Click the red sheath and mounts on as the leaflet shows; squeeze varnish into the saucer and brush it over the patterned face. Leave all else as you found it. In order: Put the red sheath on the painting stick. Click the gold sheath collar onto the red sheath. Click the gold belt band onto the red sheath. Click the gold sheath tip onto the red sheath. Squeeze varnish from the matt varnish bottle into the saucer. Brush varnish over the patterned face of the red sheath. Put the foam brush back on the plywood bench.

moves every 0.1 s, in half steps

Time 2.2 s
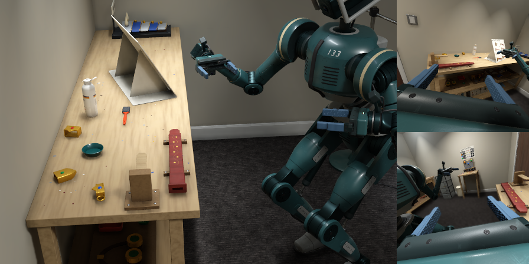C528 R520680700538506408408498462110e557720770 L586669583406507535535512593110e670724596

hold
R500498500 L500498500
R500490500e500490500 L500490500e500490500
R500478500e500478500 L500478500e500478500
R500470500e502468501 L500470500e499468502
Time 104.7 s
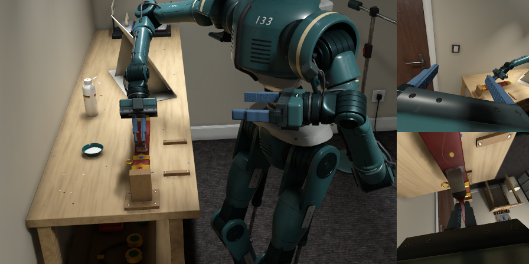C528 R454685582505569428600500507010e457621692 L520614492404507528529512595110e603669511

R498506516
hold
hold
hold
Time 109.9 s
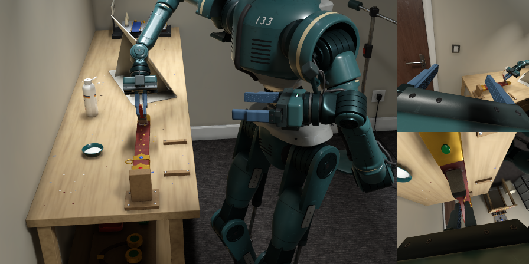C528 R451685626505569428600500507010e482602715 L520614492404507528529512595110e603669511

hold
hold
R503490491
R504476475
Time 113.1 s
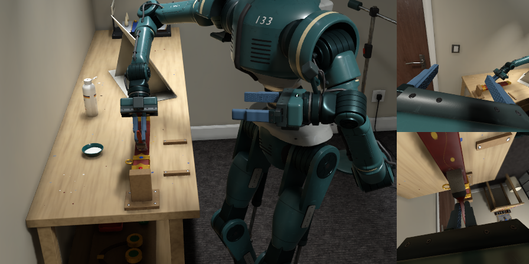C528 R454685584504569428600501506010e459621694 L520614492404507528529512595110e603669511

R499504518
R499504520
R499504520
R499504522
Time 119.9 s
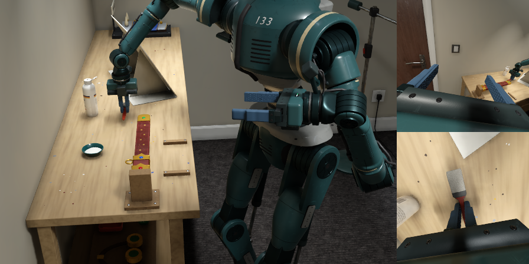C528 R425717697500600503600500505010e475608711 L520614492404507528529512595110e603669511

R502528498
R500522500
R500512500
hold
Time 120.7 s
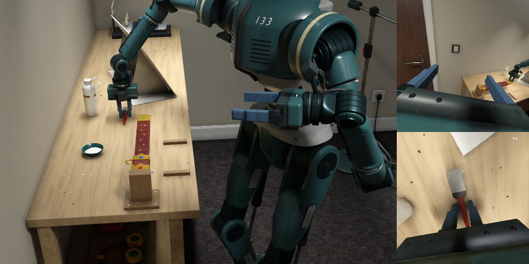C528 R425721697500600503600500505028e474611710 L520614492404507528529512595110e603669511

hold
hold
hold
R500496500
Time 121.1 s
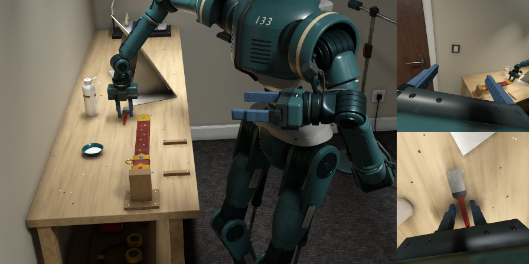C528 R425721697500600503600500505034e474610710 L520614492404507528529512595110e603669511

R500480500
R500460500
R502434498
R504412497
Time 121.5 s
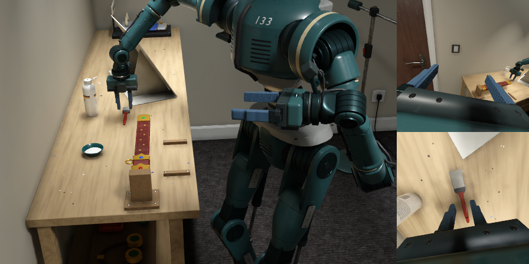C528 R426710697500600503600500505034e477605712 L520614492404507528529512595110e603669511

R508400499
R512398498e550456523
R514398496
R517398495
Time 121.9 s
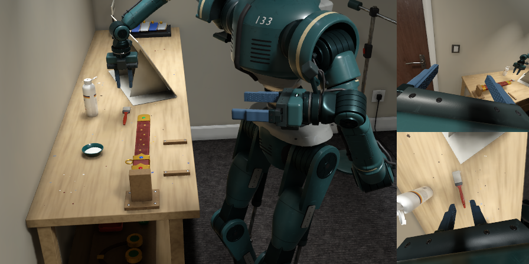C528 R428690696499600503600500505034e488595717 L520613492404507528529512595110e603669511

R523400494
R527400494
R533402493
R541406490
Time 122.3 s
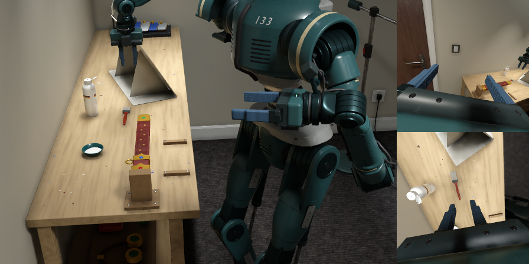C528 R435665695499600503600500505034e500586719 L520614492404507528529512595110e603669511

R556422485
R568448483e567474502
R565506486e549488501
R553564488e520498501
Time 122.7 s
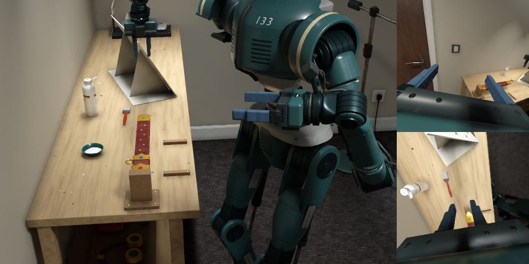C528 R448658692499600503600501506034e513580720 L520614492404507528529512595110e603669511

R535590491
R519590495
R510570498
R504546499
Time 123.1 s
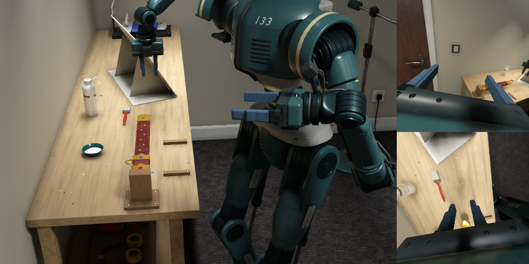C528 R453676691500600503600500505034e509582720 L520614492404507528529512595110e603669511

R502524500
hold
hold
hold
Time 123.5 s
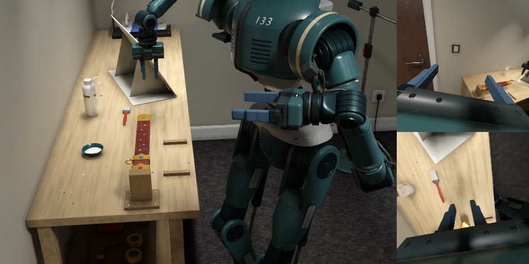C528 R453679691500600503600500505034e508583720 L520614492404507528529512595110e603669511

hold
hold
hold
hold
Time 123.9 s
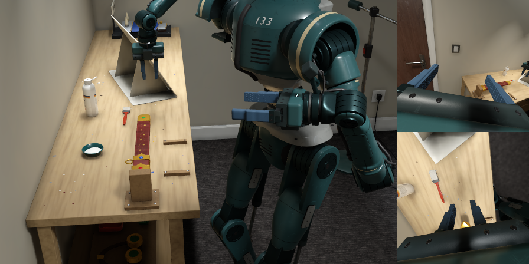C528 R453679691500600503600500505034e508583720 L520614492404507528529512595110e603669511

hold
hold
hold
hold
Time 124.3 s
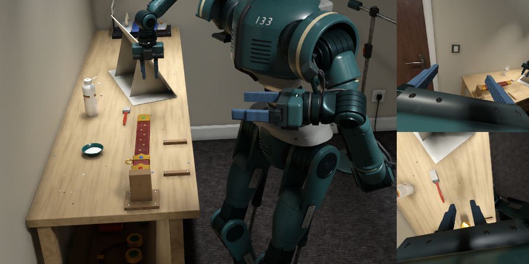C528 R453679691500600503600500505034e508583720 L520614492404507528529512595110e603669511

hold
hold
hold
hold
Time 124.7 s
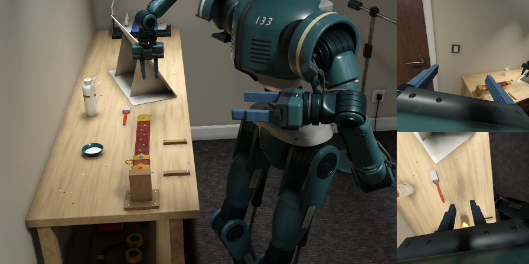C528 R453679691500600503600500505034e508583720 L520614492404507528529512595110e603669511

done
